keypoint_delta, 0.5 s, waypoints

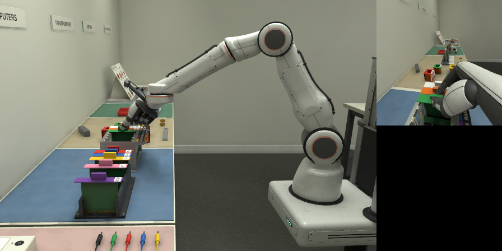R -255 357 1300, -61 77 15, 8 -13 99, 0, tips 25 56 174, 23 81 178, 9 65 90, -14 61 80, -31 59 72. Camera 492, 0 26 97, 100 -2 0

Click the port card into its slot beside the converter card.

R496493502504505495505504504t497510497i502486495m500500500r500500500l501500500
